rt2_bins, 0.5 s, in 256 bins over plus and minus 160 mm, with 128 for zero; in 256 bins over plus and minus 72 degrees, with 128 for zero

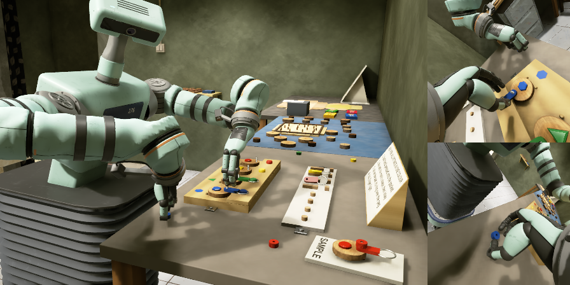R 441 -248 805, -1 0 -100, -32 95 0, 14, tips 14 20 91, 14 58 91, 5 36 62. L 539 -121 857, 0 0 -100, -7 100 0, 24, tips 13 -21 105, 20 -58 106, 6 -57 105. Base. Camera 776 -846 1118, -35 91 -23, 93 37 1

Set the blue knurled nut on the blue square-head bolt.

0 127 128 122 128 127 128 212 128 129 128 128 127 128 128 128 128 128 128 128 128 128 128 178 128 128 128 128 128 128 128 128 128 128 128 128
